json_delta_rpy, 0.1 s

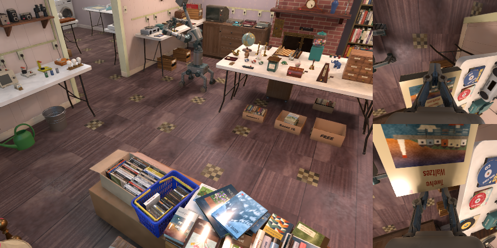R 539 -47 529, 28 -2 -96, 96 -3 28, 32. L 543 112 525, 35 0 -94, 94 -2 35, 0. Base. Camera -1871 3787 1637, 40 -73 -56, -87 -49 0

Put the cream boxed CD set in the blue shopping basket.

{"base": {"forward": -0.6, "left": 16.6, "turn_left": 0.1}}
